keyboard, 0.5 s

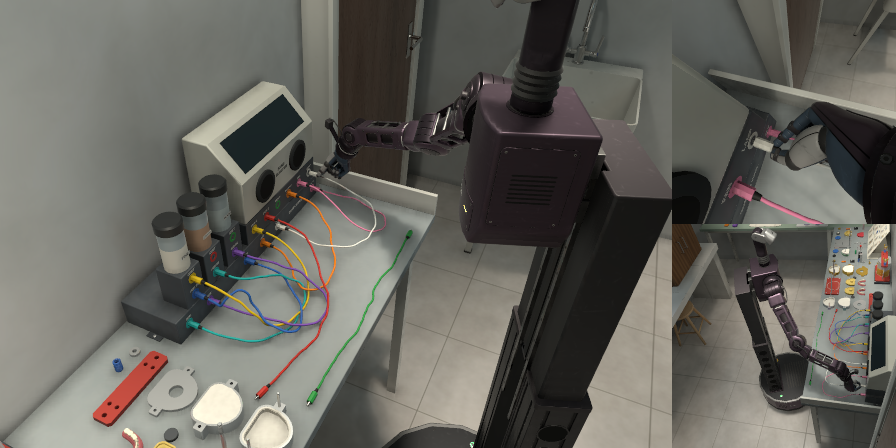R -40 906 1386, -72 67 -17, 36 57 73, 0, tips 13 30 104, 17 45 106, 6 37 60, -8 34 54, -18 33 49. Base. Camera 1012, 0 62 79, 100 0 0

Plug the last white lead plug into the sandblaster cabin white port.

> a10 r1 thumb 0 -3 1 index 0 2 2 middle 0 0 -4 ring 0 0 -3 little 1 0 -4
